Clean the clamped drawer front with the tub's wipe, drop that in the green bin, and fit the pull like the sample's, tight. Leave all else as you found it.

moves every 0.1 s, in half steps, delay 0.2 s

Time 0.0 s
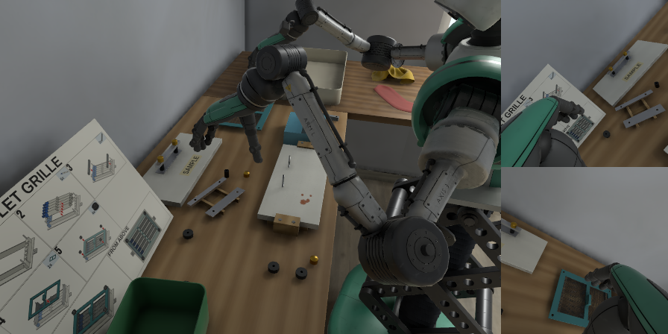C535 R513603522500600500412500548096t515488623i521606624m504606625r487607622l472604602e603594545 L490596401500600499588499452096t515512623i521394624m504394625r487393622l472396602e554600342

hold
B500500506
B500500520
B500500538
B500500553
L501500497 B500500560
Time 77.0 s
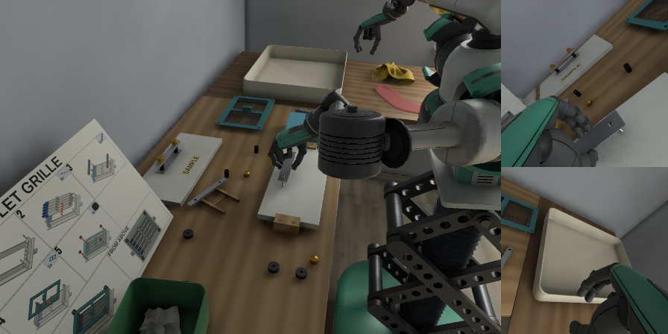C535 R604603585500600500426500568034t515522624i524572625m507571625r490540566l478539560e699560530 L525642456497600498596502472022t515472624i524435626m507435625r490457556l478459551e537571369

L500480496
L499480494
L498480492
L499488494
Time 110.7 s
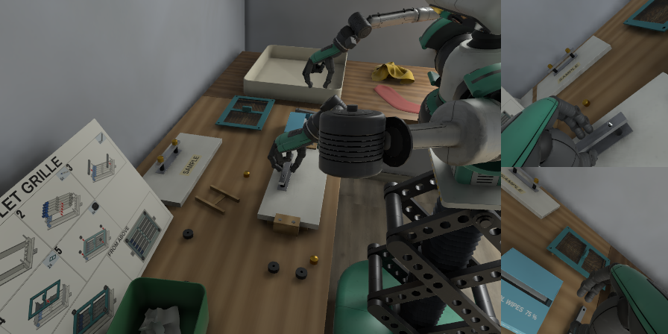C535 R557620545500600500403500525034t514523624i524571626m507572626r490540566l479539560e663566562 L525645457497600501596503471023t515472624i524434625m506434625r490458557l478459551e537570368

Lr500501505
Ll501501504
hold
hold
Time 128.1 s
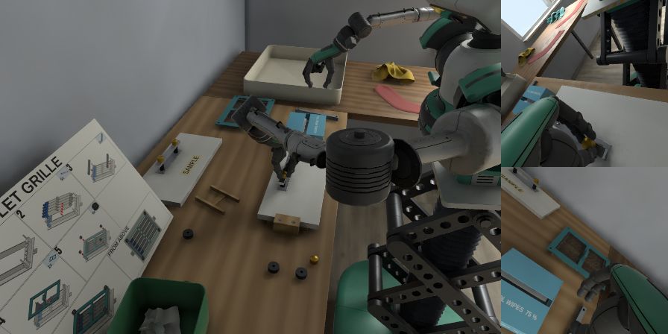C535 R557620545500600500403500525034t514523624i524571626m507572626r490540566l479539560e663566562 L522641444501600500415500447008t515468624i524447626m506443625r490458556l478459551e539576362

L498496504501608502500
L499496505501608502500e493486581
L500496504500608500500
L500496504500608500500t499483494i497513495r499499500l500499500e501482556
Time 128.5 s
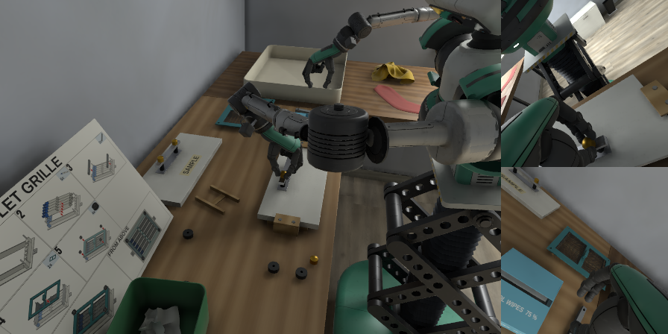C535 R557620545500600500403500525034t514523624i524571626m507572626r490540566l479539560e663566562 L522641444501600500402501522008t515467624i524447626m506443625r490458556l478459551e535575380

L500498504500602500500t499489497i498508497m500506498e501474544
L502496503500584500500t500497499i499501499m500501499r501500500l500501500
L502496503500562500500t500501500i499499500m500499500r501501500l500501500e502470520
L502498503500534500500t500501500i499499500m500499500
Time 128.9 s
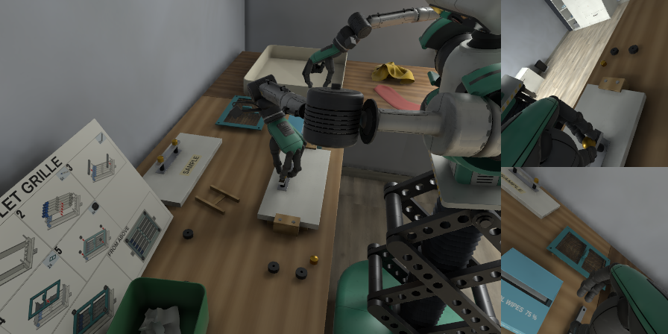C535 R557620545500600500403500525034t514523624i524571626m507572626r490540566l479539560e663566562 L521641444501600500443500582008t515468624i525446626m506442626r490457556l478458551e535571391

Lt499502500i499499500m500498500
Lt500503500i499499499m500498499
Lt500506500i499492499m500493499r500501502l501500501
Lt500509500i500485499m500490500r499501504l501501505
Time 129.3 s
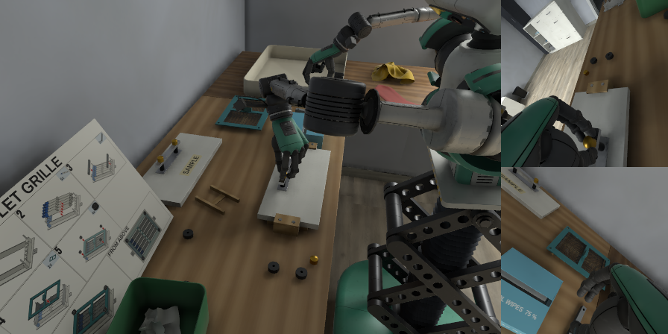C535 R557620546500600500403500525034t514523624i524571626m507572626r490540566l479539560e663566562 L522641445501600500461500592014t516470624i525442627m506440626r491458556l478459551e535568394

Lt499506500i499485498r499501507l501501504
Lt499502500i499494499
L500500500500494500500i500501500r500501503l500500502
L500500500500472500500r500500502
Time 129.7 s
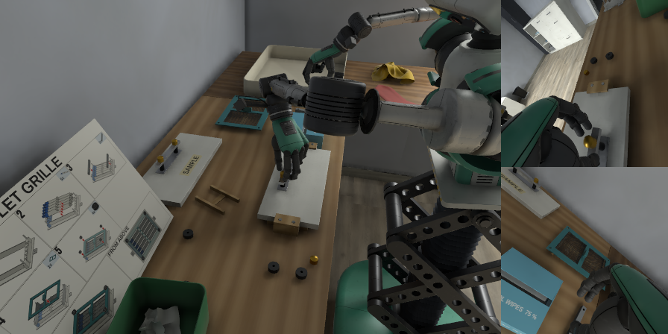C535 R557620546500600500403500525034t514523624i524571626m507572626r490540566l479539560e663566562 L522641445501600500461500592034t515478624i524427625m506430626r490460562l479460555e535568394

L500498500500446500500r500500502l500500502
L499498498500420500500r500500502l500500502e498512480
L499500498500402500500r500500502
L500500500500394500500l500500501e498512454
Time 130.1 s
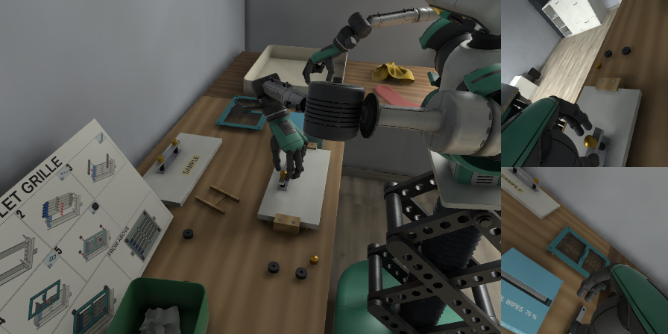C535 R557620546500600500403500525034t514523624i524571626m507572626r490540566l479539560e663566562 L522640445501600500438500578033t515477624i524430625m506429626r490460565l478460557e535569393

L502500499500394500500
L502498499500394500500l500501501e505504427
L501498497502394499500
L500498500502394499500e517496408
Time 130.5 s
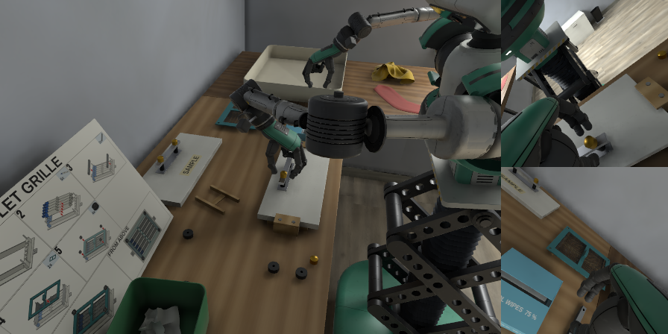C535 R557620546500600500403500525034t514523624i524571626m507572626r490540566l479539560e663566562 L522641445500600499401500513032t515477624i524430625m506429626r490460566l478460558e535572384

L500500500502394499500
L500500500500392500500l501500500e530488407
L502498499500392500500
L502498499500394500500e538476423
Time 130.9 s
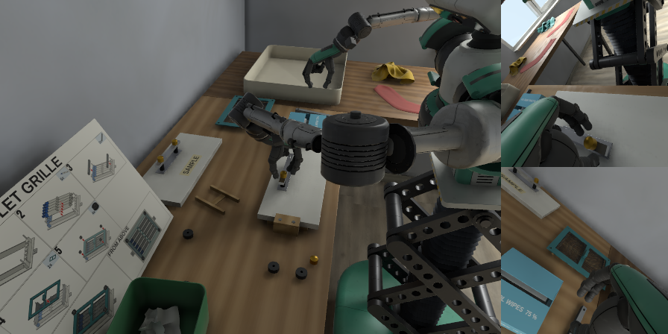C535 R557620545500600500403500525034t514523624i524571626m507572626r490540566l479539560e663566562 L522641445501600499420500440032t515477624i524430625m506429626r490460566l478461559e538572366

L502500499501398502500
L501500502501412502500e529458459
L503500501501424502500e521442480
L500500500500430500500
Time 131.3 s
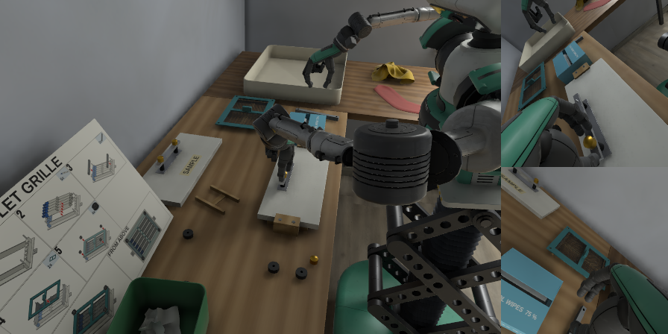C535 R557620545500600500403500525034t514523624i524571626m507572626r490540566l479539560e663566562 L521641444501600499475499403032t515477624i524430625m506429626r490460566l479461559e545567350

L502498499500436500500e511464498
L502500499500438500500e506504487
Re500500500 L502500499500438500500e502532485
L500500500500428500500e497552488
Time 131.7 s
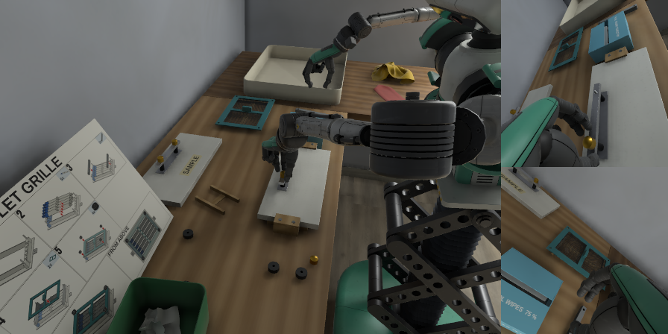C535 R557620546500600500403500525034t514523624i524571626m507572626r490540566l479539560e663566562 L522641444501600499531499405032t515477624i524430625m506429626r490460566l479461559e549557348

L497498499499412503500e486556508
L496498500499400503500
L498498501501394502500
L499498503500392500500t500495500i500504500m500506500e455508583
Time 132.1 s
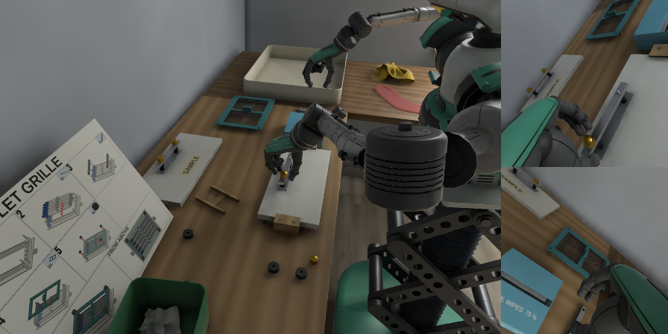C535 R557620545500600500403500525034t514523624i524571626m507572626r490540566l479539560e663565562 L522641444501600500577499436032t515477624i524430625m506429626r490460566l479461559e548565346

L501500502498392501500
L500500500497392499500t500495500i500504500m500506500e461510603
L500498500497394499500t500496500i500504500m500506500
L503500501497404499500t500496500i500504500m500506500e480506591
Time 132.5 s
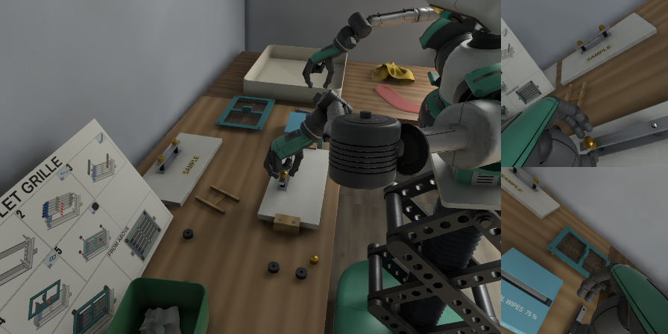C535 R557620545500600500403500525034t514523624i524571626m507572626r490540566l479539560e663566562 L522640445501600501600499508024t515473624i524433625m506435626r490460566l479461559e540569361

L503500501497422499500t500496500i500505500m500506499e489480574
L502498499497448499500t500496500i500505500m500506499e495472554
L502498499497476499500t500498500i500505500m500501499
Lt500500499i499505500
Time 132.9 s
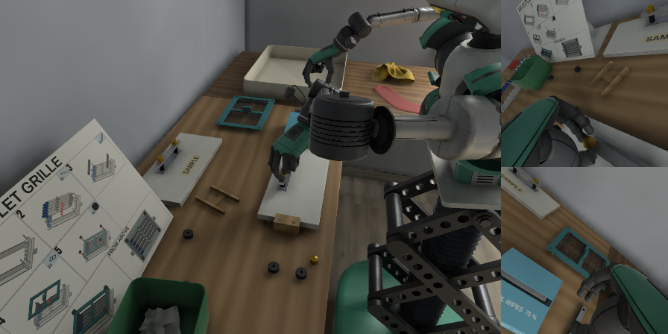C535 R557620546500600500403500525034t514523624i524571626m507572626r490540566l479539560e663566562 L522640445500600501575499566014t515469625i524439625m506441626r490460566l479461559e535569379

L500500500t500495499i499501500m500503499
Lt501488497i499504498m500507498r500499498l500500498
L501500502500514500500t502485496i499505498m500507498r500500497
L500500500500536500500i499506498r500500497l501500497
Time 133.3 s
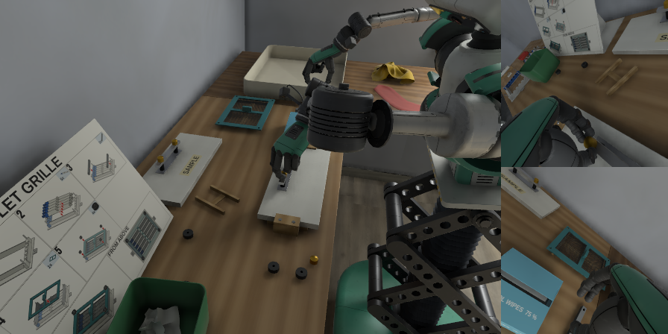C535 R557620545500600500403500525034t514523624i524571626m507572626r490540566l479539560e663566562 L522640445501600500571500570012t515468624i524441626m506442625r490460566l479461559e535567382

L499500498502562499500m500507497r500500497e508480455
L497500499502586499500t501488496r500500497l501499498
L498500501500600500500t500487496r500500497l500500498e521476415
L498500501501606502500t501484495i498507498m499507497r500500497l500500498
